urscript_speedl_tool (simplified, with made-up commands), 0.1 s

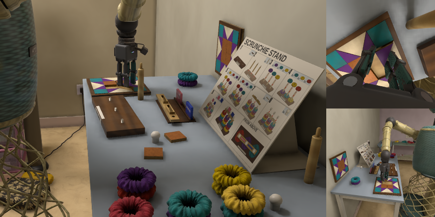R -132 427 1411, 0 100 0, -48 0 -88, 34. Base. Camera 474, 1 36 93, 100 -3 0

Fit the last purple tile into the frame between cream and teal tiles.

speedl(in_tool([0.001, 0.000, 0.016, 0.00, 0.00, 0.00]), a=5)
rq_move(186)
set_base([0.000, 0.000, 0.00])
